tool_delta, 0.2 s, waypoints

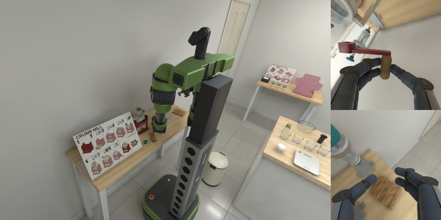R 265 785 1552, -11 77 63, 99 1 17, 36, tips 0 -27 145, 12 26 146, -12 26 146. L -10 703 1425, 5 59 81, -94 29 -15, 14, tips 0 15 143, 12 -16 146, -12 -16 146. Base. Camera 981, 6 53 84, 99 -11 0

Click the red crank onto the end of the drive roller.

R500500500500500500499t500501499i500500499m500500500 L514509502496513519486t500473486i500526487m500527487 B500500500
